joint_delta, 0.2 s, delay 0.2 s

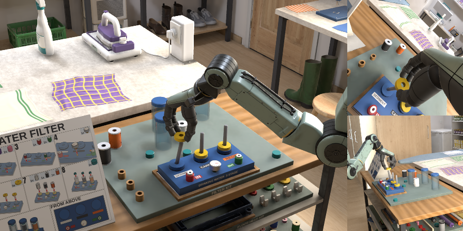R joints -44 8 116 -19 -91 26, 485 322 175, 0 0 -100, 98 21 0, 32, tips 20 32 148, 31 82 150, 8 83 150, -13 51 68. Torso joints 789. Base. Camera -564 955 927, 75 -44 -49, -50 -87 0

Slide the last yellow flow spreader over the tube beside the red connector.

R498487487498529511485t500508499i499497499m500495499r500500500
